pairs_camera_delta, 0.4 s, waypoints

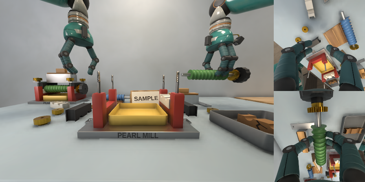R 302 -71 351, -1 99 10, -1 10 -99, 31, tips 0 -24 144, 12 24 146, -12 24 146. L -196 -75 328, 1 99 10, 60 -9 80, 38, tips 0 28 146, 12 -27 146, -12 -27 147. Base. Head 1 6. Camera 107, 0 -99 -10

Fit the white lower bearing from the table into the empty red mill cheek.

R: position x=+0 y=-2 z=+0 grip=-15 thumb thumb_x=+0 thumb_y=+39 thumb_z=-21 index index_x=+0 index_y=-35 index_z=-17 middle middle_x=+0 middle_y=-34 middle_z=-16 | L: position x=-89 y=+15 z=+29 rotation rx=+0.4 ry=-10.2 rz=-0.7 grip=+1 thumb thumb_x=+0 thumb_y=+0 thumb_z=+0 index index_x=+0 index_y=+0 index_z=+0 middle middle_x=+0 middle_y=+0 middle_z=+0 | base forward=+0 left=+0 turn_left=+0.0 | head pan=-0.2 tilt=+0.0
